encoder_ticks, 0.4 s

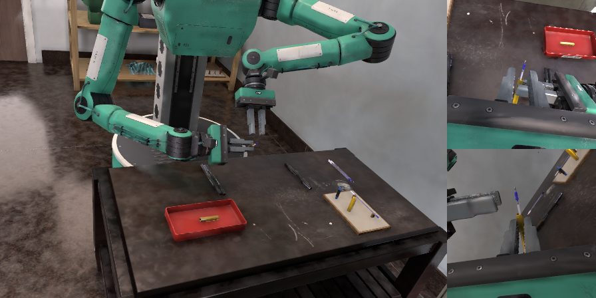R joints 6 18 -31 103 101 -48 146, 472 38 112, 16 99 -1, 69 -12 -71, 9. L joints 87 26 -115 132 -154 85 -67, 478 49 168, 69 -11 -72, -12 -99 4, 20. Torso joints 332. Base. Camera 1274 -465 641, -76 40 -51, 37 91 17
2116,2258,1693,3217,3200,1504,3711,9,3037,2342,740,3554,299,3019,1284,20,332,0,0,2048

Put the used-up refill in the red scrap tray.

2116,2258,1693,3217,3200,1504,3711,0,3041,2327,726,3556,285,3028,1267,20,332,0,0,2048
